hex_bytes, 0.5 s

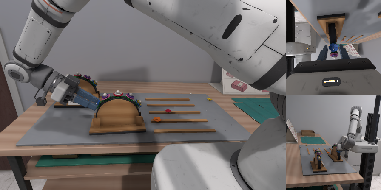R -153 254 478, 83 54 13, -15 0 99, 39. Base. Camera 367, 2 41 91, 100 -5 0

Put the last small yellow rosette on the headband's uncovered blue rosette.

68989068D7F88D880DB1A800800800
